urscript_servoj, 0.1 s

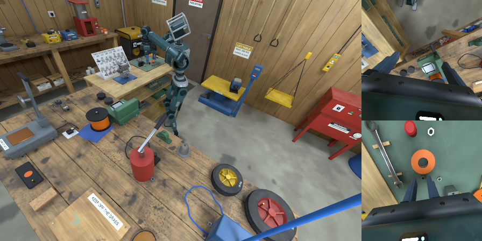R joints 55 108 -94 84 -72 54 -72, 194 -668 925, 1 0 -100, 67 -74 0, 25. L joints 151 56 -118 87 -59 115 -150, 390 357 1351, 0 0 -100, 0 100 0, 110. Torso joints 486. Base. Camera 491 1623 1887, -26 -67 -69, -96 25 12
servoj([0.9541, 1.8816, -1.6403, 1.4667, -1.2630, 0.9433, -1.2615]) # right
rq_move(197) # right
servoj([2.6336, 0.9765, -2.0657, 1.5214, -1.0243, 2.0099, -2.6155]) # left
rq_move(0) # left
set_torso([0.486])
set_base([0.000, 0.000, 0.0000])

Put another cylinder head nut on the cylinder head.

servoj([0.9538, 1.8849, -1.6503, 1.4602, -1.2527, 0.9365, -1.2771]) # right
set_base([0.000, 0.000, 0.0002])
